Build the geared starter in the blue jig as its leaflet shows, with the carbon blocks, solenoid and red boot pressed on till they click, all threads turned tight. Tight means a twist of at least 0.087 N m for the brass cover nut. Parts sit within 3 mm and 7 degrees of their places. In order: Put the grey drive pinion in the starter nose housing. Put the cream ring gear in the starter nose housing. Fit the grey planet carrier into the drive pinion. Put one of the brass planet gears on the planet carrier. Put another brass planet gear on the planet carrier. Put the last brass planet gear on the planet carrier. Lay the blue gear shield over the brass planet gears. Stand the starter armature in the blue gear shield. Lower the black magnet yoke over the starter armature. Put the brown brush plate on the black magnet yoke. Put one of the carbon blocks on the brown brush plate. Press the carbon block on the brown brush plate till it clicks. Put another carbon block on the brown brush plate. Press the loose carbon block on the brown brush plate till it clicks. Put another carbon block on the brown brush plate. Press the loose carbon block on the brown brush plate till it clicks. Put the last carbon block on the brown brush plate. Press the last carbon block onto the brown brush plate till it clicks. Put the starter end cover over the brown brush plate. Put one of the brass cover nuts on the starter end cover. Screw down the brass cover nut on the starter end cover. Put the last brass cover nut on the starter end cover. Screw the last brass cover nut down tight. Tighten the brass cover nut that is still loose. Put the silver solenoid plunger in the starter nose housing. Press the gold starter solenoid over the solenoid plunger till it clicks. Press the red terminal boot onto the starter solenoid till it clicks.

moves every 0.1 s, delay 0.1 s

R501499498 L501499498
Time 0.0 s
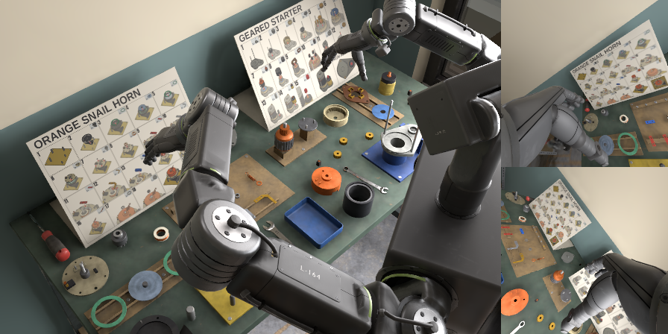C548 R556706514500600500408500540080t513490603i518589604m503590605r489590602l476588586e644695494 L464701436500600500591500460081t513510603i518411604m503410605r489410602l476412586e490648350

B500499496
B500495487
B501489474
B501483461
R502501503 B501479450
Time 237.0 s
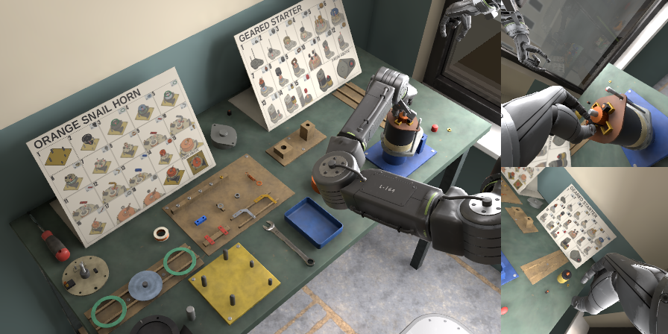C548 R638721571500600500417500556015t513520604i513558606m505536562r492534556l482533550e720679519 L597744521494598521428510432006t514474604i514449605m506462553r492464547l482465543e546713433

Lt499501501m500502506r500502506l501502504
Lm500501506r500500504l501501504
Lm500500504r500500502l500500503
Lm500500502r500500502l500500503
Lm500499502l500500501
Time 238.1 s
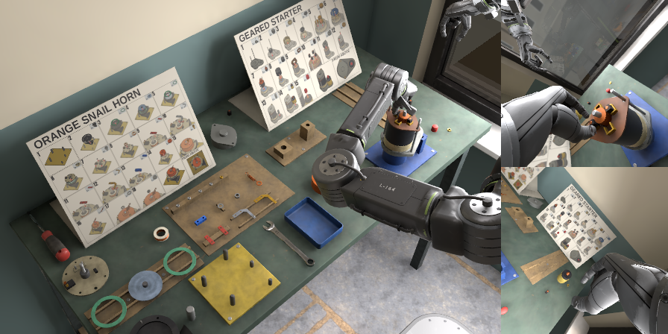C548 R638720571500600500417500556015t513520604i513558606m505536562r492534556l482533550e720679519 L597741521495598517428509431008t513475605i513446606m506463562r492466555l482467550e546712434

L493499496486499495500
L495501497490499496500
L497504497
L498506498498500499500
L498507498
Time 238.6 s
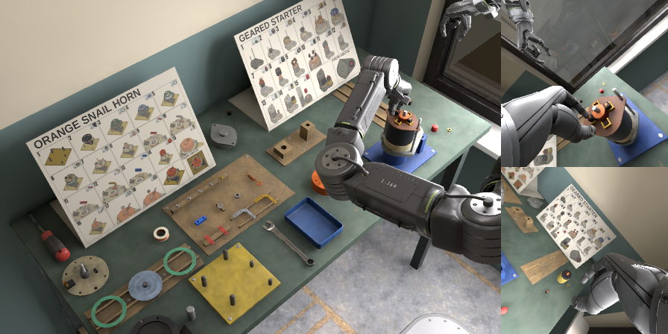C548 R638721571500600500417500556015t513520604i513558606m505536562r492534556l482533550e720679519 L595742519502600502429502430008t513475605i513446605m506463562r492467556l482467550e547710436

L498508499
L497511499i499500500
L496512499
hold
hold
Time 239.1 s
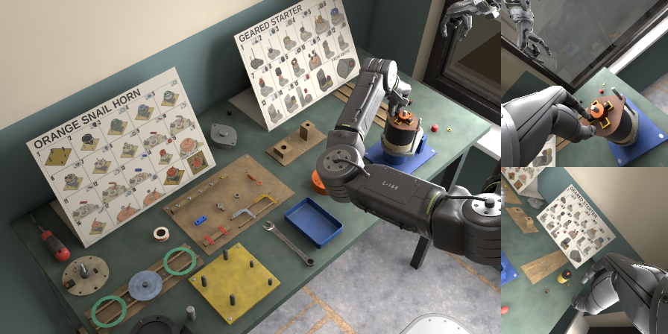C548 R638720571500600500417500556015t513520604i513558606m505536562r492534556l482533550e720679519 L595743520503600503429504430007t513475605i513447605m506463562r492467556l482467550e548711436

L498504498
L500497498
L500491498
L500485498
L501486498
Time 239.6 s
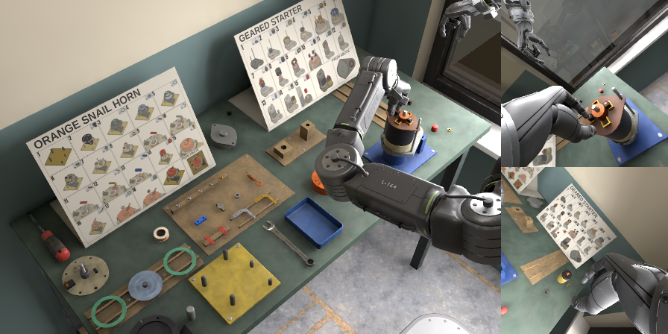C548 R637721572500600499417500556015t513520604i513558606m505536562r492534556l482533550e720679519 L594741520502600502429503430008t513475605i513446605m506463562r492467556l482467550e547710436

L501491497
hold
hold
hold
hold
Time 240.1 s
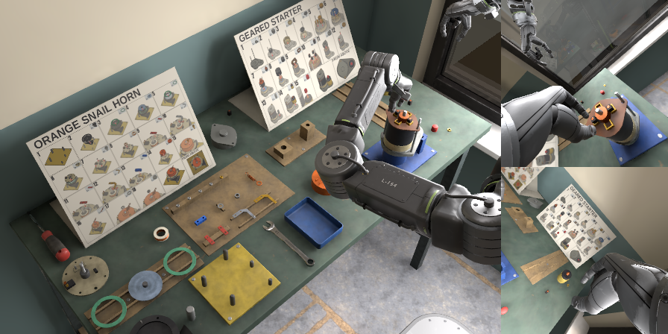C548 R638721571500600500417500556015t513520604i513558606m505536562r492534556l482533550e720679519 L594739519501600502429502430008t513475605i513446605m506463562r492467556l482467550e547709436

hold
R491499502501505500500t500501500 L501486498
R480500507501510500500t500502500i499497499e480488510 L499471498500499500500e497480503
R468509512500515500500i500496499e468485515 L492456494500496500500e489465499
R463520514500518500500t501506499i501491498m500500498r500500498l500500498 L482451487500492500500e481458490
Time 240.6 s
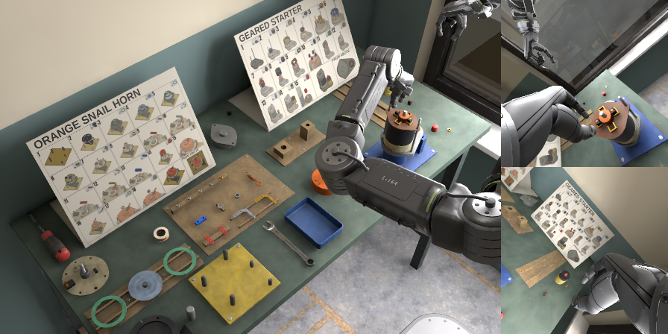C548 R634721573500600500421500561013t513521604i513557605m505536562r492534556l482533550e718678520 L594733519501600502429502429008t513475605i513446605m506463562r492467556l482467550e547706437

R470537511500515500500t500499500i500499500m500501500r499500500l501500500 L469461478500486500500e474468477
R480552506501510501500t500504499i500497499m500500499r500500499l500500499 L460475471499481499500e470480465
R491562502t499499501i499503501m500500501r500500501l500500501 L454488466499478499500e470493458
R497567500t500502500i500498500 L452495465499477500500e472496455
R500568498t500505499i500495499m500500498r500500498l500500498e487529508 L451499464499477500500
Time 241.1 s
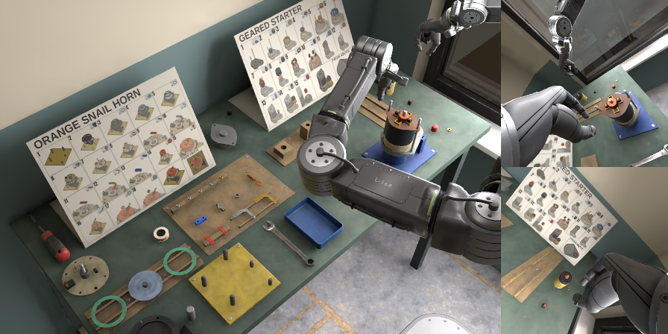C548 R624743577500600499432500573009t513523604i513554605m505536562r492534555l482533550e704678526 L578720508501600502451502413008t513475605i513446605m506463562r492467556l482467550e533694422

R501569498t500499500i500502500m500500501r500500501l501500500e486529507 L450500465499477500500
R501568498r500500501l500500501 L450500465499476500500
R501566498t500497501 L450500465499476500500
R501556498 L450500464499477500500
R501543498 L451500464499477500500
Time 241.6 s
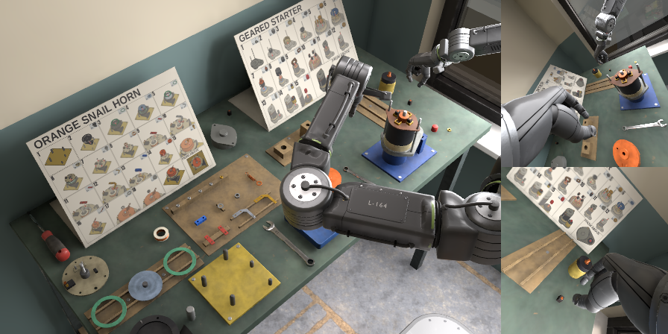C548 R624768577500600500432500573010t513523604i513555605m505536563r492534556l482533550e699688529 L559720495501600502481502402008t513475605i513446605m506463562r492467556l482467550e527694406

R501525498 L451500464499477500500
L451500465499476500500
L451500465499476501500
L451500465499477501500
L451500466499477501500e501495466
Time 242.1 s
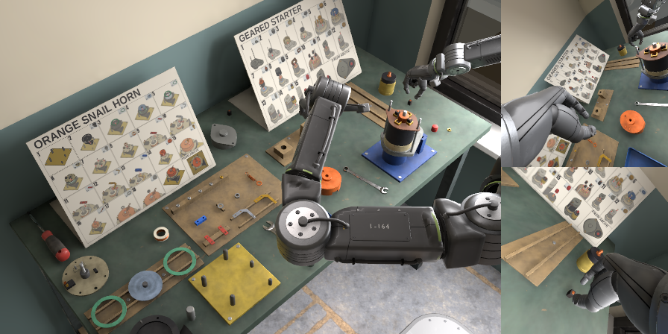C548 R624777577500600500432500573010t513523605i513556605m505536563r492534556l482533550e696693529 L538720480500600501515501401008t513475605i513446605m506463562r492467556l482467550e524693386

R500500499 L453500467499478500500e502495469
L460499472499481500500e502495475
L470500478499485500500e502498483
L482499487500491501500e501497491
L492499493e501500496
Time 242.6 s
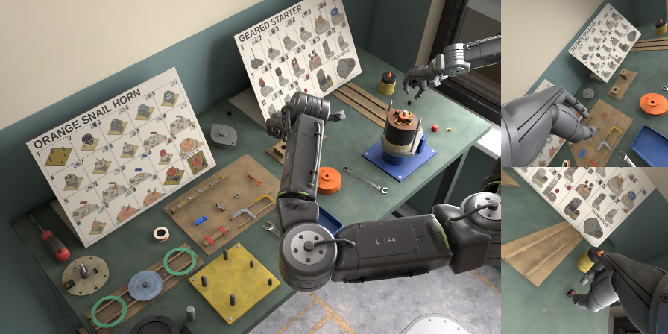C548 R624777577500600500432500573010t513523605i513556605m505536563r492534556l482533550e696693529 L520720468500600500543500410008t513475605i513446605m506463562r492467556l482467550e525691372

hold
hold
hold
hold
R501508499
R501516499
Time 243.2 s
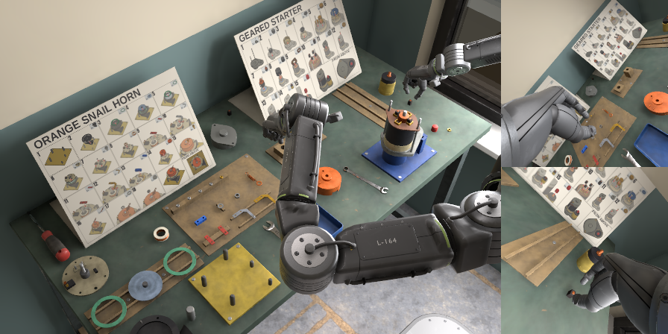C548 R624777577500600500432500573010t513523605i513556605m505536563r492534556l482533550e696693529 L519720467500600500544500410008t513475605i513446605m506463562r492467556l482467550e525692372

R501520498
R501516499
R501510499
hold
hold
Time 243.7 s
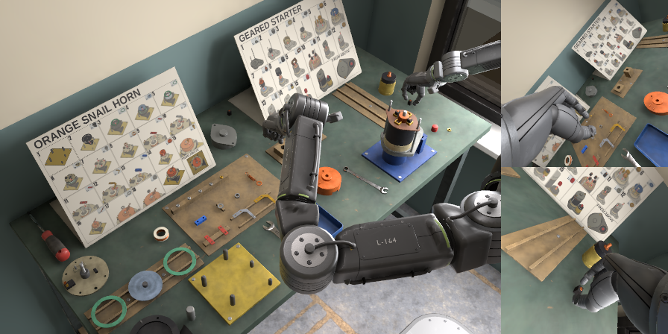C548 R624784577500600500432500573010t513523605i513556605m505536563r492534556l482533550e693697529 L519720467500600500544500410008t513475605i513446605m506463562r492467556l482467550e525692372

Rt500503500i500499500
Rt500505500i500497500
Rt500505500
Rt500505500i500496500
Rt500505500i500496500
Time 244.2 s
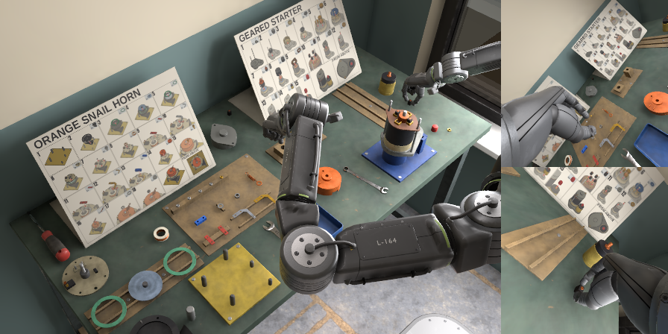C548 R624784577500600500432500573005t513527605i513553605m505536563r492534556l482533550e693697529 L519720467500600500544500410008t513475605i513446605m506463562r492467556l482467550e525692372

Rt500505500i500496500
Rt500505500i500496500
Rt500502499i500498499
Rt500506498i501494498m500500498r500500498l501500499
Rt501510496i502490496m500500497l501500498
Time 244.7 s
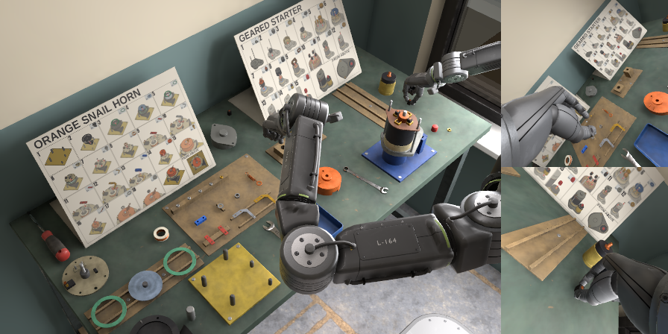C548 R624784577500600500432500573000t513531605i513550605m505536563r492534556l482533550e693697529 L519720467500600500544500410008t513475605i513446605m506463562r492467556l482467550e525692372

Rr500500497
Rt501510496m500500497l501500498
Rm500500497r500500498l501500498
Rr500500498
Rm500500497r500500498l500500498
